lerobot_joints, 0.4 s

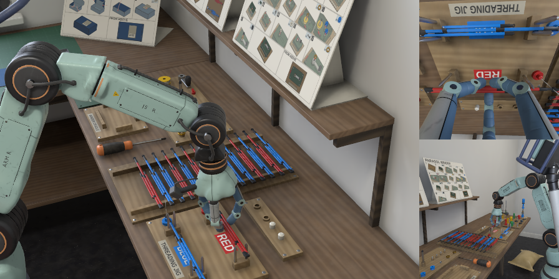R joints 20 4 101 5 58 -81, 453 -148 64, 7 -3 -100, 51 86 1, 15, tips 0 -15 145, 10 4 145, -19 10 146. Torso joints 25. Base. Camera 73 -1149 952, 29 80 -53, 93 -36 -4
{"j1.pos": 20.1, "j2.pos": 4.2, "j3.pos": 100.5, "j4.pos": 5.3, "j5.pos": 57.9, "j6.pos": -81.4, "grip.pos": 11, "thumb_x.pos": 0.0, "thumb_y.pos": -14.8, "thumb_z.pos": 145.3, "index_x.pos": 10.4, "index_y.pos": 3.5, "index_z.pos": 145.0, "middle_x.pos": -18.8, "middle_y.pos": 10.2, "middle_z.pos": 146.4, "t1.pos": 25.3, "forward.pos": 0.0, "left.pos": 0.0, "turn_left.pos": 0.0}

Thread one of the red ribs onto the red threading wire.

{"j1.pos": 19.9, "j2.pos": 6.0, "j3.pos": 103.1, "j4.pos": 5.5, "j5.pos": 53.5, "j6.pos": -81.8, "grip.pos": 1, "thumb_x.pos": 0.0, "thumb_y.pos": -13.6, "thumb_z.pos": 144.8, "index_x.pos": 5.5, "index_y.pos": 4.4, "index_z.pos": 143.6, "middle_x.pos": -10.7, "middle_y.pos": 5.4, "middle_z.pos": 143.6, "t1.pos": 25.3, "forward.pos": -0.1, "left.pos": 0.0, "turn_left.pos": 0.0}
